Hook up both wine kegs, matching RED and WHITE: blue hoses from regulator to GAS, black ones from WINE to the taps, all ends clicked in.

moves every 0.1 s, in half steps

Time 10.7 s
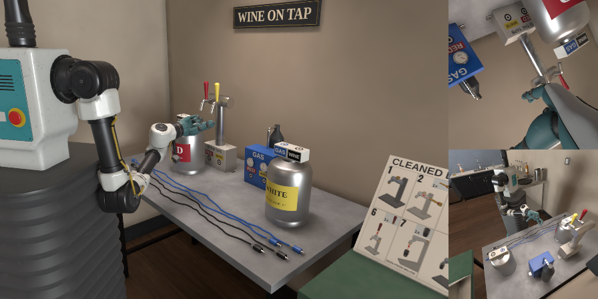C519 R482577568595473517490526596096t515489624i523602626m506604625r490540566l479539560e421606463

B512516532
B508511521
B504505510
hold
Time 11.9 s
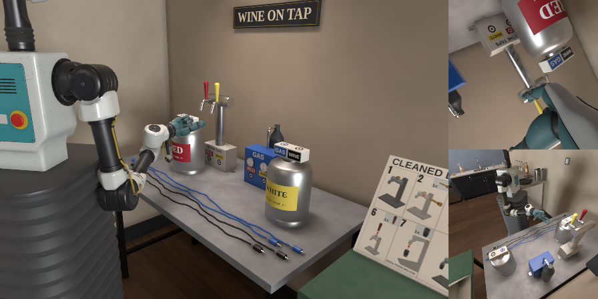C519 R474582577594474523484526595096t515489624i523602626m506604625r490540566l479539560e418609472

R497552500e504548495
R497552500e505546497
R497542500498500499500e503544500
R498536499e503542500
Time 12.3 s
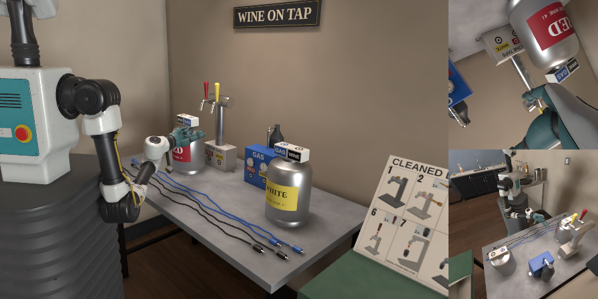C519 R474593577594473523484527595096t515489624i523602626m506604625r490540566l479539560e418619471

R498534499e504542501
R497534500e504544501
R497524500e502544507
R497510500502500501500e502532507
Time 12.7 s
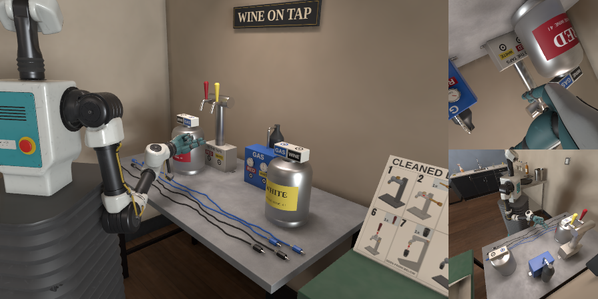C519 R474600577594473523484527595096t515489624i523602626m506604625r490540566l479539560e418628472

hold
R498492499
hold
hold
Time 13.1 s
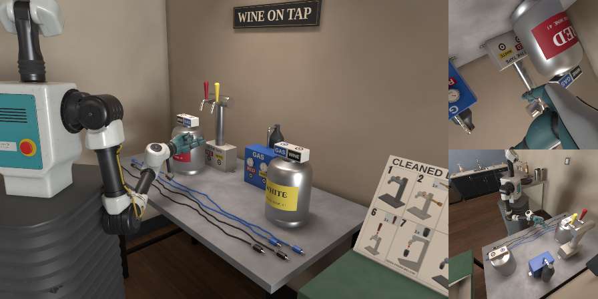C519 R474599577594474523484526595096t515489624i523602626m506604625r490540566l479539560e418629472

R502504507507502511500
R505508512515502526500
R509510518522504539500
R510512522524504546500
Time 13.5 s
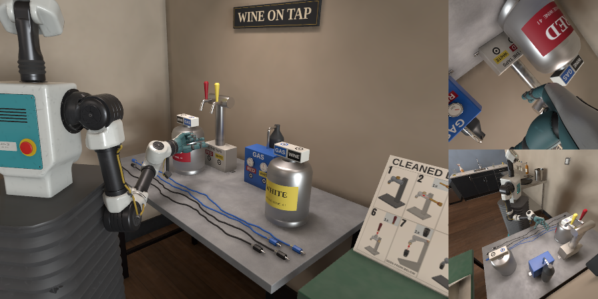C519 R476602580598491519482512598096t515489624i523602626m506604625r490540566l479539560e417630476

R511512525525504548500
R509512523527504549500
R506510524525506550500
R505510525524506549500
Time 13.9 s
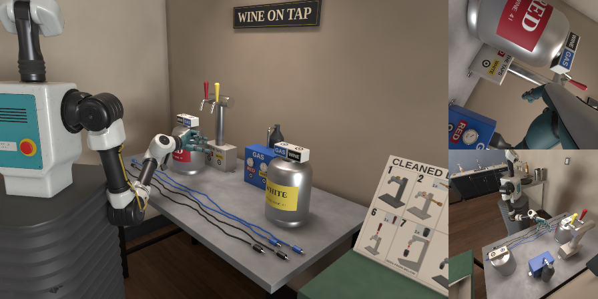C519 R478606585596524517486488598096t515489624i523602626m506604625r490540566l479539560e418629484

R502510525524506549500
R502512525523506551500
R499510526523508551500
R499508526523508551500
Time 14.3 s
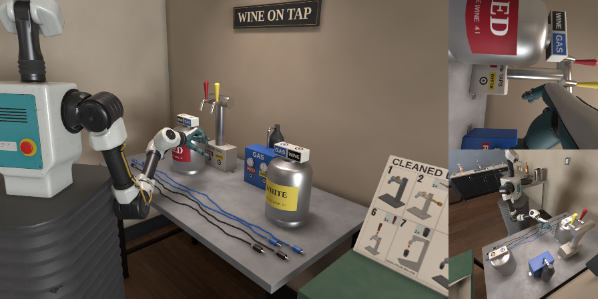C519 R479611591582554519499469595096t515489624i523602626m506604625r490540566l479539560e421628491

R499506526521508549500
R498506527521508549500
R495506527520508551500
R496508526520508551500
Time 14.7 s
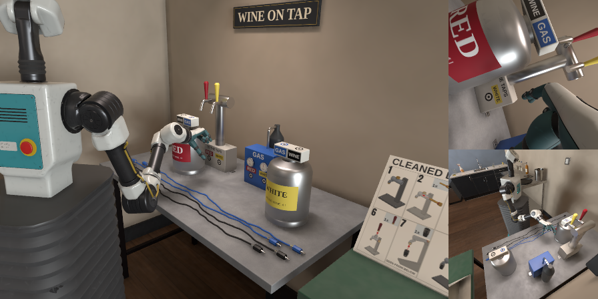C519 R478614597558577524519458589096t515489624i523602626m506604625r490540566l479539560e426625497

R496506526520510551500
R495506527518510552500
R492506528517510551500
R494508526515512550500
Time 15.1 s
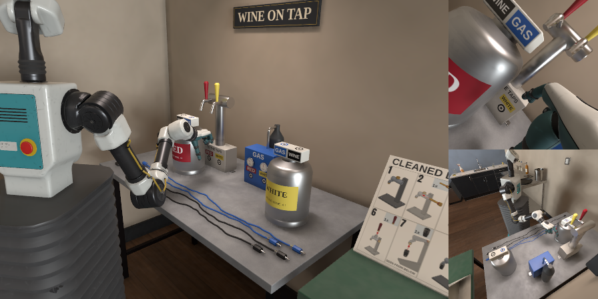C519 R476617604528590532541459581096t515489624i523602626m506604625r490540566l479539560e432622501

R492512525516512553500
R492514525516512553500
R491520523513512553500
R486526522511510552500
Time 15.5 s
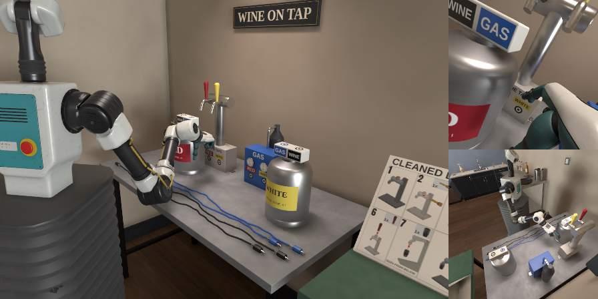C519 R473621610496592540562471573096t515489624i523602626m506604625r490540566l479539560e438620503

R485532521511510552500
R485536521510512550500
R484534518508510543500
R487530515506508536500
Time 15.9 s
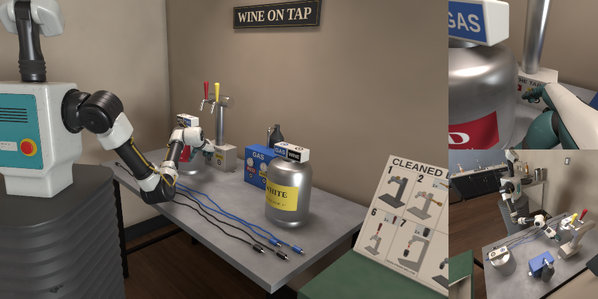C519 R469629614469583546574490567096t515489624i523602626m506604625r490540566l479539560e440619503

R491524511504506529500
R492516509503506524500
hold
R497500500
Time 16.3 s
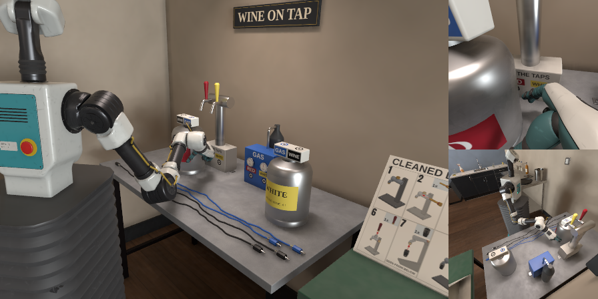C519 R468632616459577549577500564096t515489624i523602626m506604625r490540566l479539560e441618503

hold
R498496499500500500500
R496496502
R487496512
R476498522
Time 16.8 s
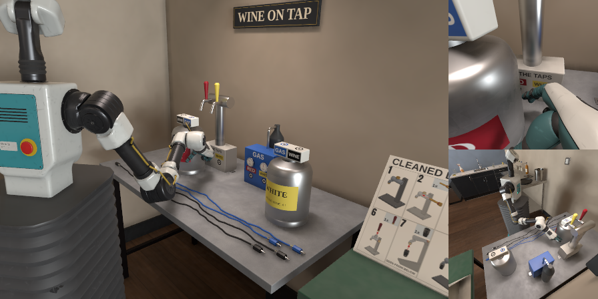C519 R466632618459577549577500564096t515489624i523602626m506604625r490540566l479539560e440618505

R474496528
R471494528
R467494530
R460492537i503496502
